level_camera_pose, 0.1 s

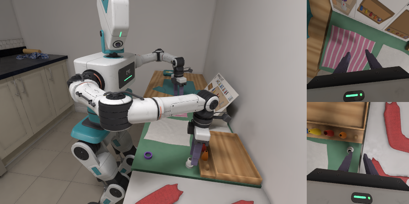R 189 483 476, 0 100 0, -15 0 -99, 44. L 201 475 1022, 11 99 1, 37 -3 -93, 60. Base. Camera 577, 2 45 89, 100 -5 0
R547621369500600500485500401044 L550619506511599501537497407060 B500500500

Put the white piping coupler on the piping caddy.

R548622372500600500486500401044 L548619518507600501543498410060
